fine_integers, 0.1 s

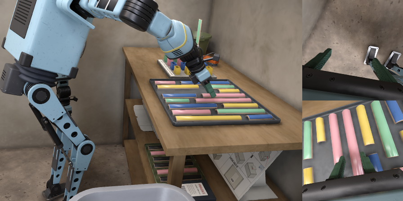R 420 -607 867, 51 -25 -82, -45 -89 -1, 41. L 143 322 378, 1 0 -100, 1 -100 0, 110. Base. Camera -475 -1332 1287, 58 72 -39, 80 -60 7
42026,-60724,86711,27979,-6646,8843,4094,14260,32162,37819,31403,113,89,11000,0,0,0

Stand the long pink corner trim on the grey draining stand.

42051,-60741,86738,27974,-6607,8834,4094,14266,32162,37818,31404,111,90,11000,20,11,2
